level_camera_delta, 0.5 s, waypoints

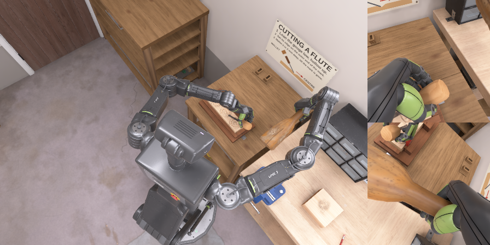R 547 1182 559, 22 91 -34, -53 40 75, 0, tips 14 49 119, 21 45 124, 4 42 123, -12 47 122, -27 47 108. L 300 1288 581, 14 87 -48, -80 -19 -57, 32, tips 7 -20 124, 20 -66 125, 4 -67 125, -12 -66 122, -27 -62 109. Base. Camera 2278, -2 91 42, 100 2 0

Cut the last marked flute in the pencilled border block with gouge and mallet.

R498498499498500502500t514533478i496468478m502491494l500500500 L499505501500505500485t506462487i499522492m500510496r500504499l500500500 B500500500
